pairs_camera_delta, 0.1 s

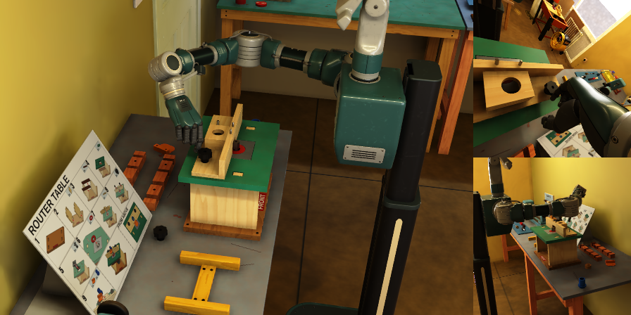R -126 -37 1759, -4 84 54, 58 46 -67, 26, tips 15 17 124, 15 72 125, 7 43 74, -10 41 66, -22 39 59. Base. Camera 1172, 3 -84 -55

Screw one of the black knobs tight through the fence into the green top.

position x=+21 y=-7 z=+13 rotation rx=+0.2 ry=-0.3 rz=-0.2 grip=+1 thumb thumb_x=+0 thumb_y=+0 thumb_z=+0 index index_x=+1 index_y=+0 index_z=+0 middle middle_x=+0 middle_y=+0 middle_z=+0 ring ring_x=+0 ring_y=+0 ring_z=-1 little little_x=+0 little_y=+0 little_z=+0 | base forward=+0 left=+0 turn_left=+0.0
